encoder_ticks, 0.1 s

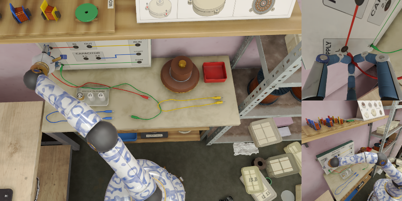R joints -28 35 18 65 126 -46 79, 682 356 206, 78 7 -62, -61 26 -75, 9, tips 0 -10 131, 13 6 131, -12 6 131. Torso joints 478. Base. Camera 55 -16 1129, 36 -4 -93, -13 -99 -1
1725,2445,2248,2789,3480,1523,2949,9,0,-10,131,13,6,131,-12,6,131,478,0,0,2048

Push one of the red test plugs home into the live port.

1729,2457,2251,2768,3484,1520,2936,0,0,-10,131,0,4,123,1,4,122,478,0,0,2048
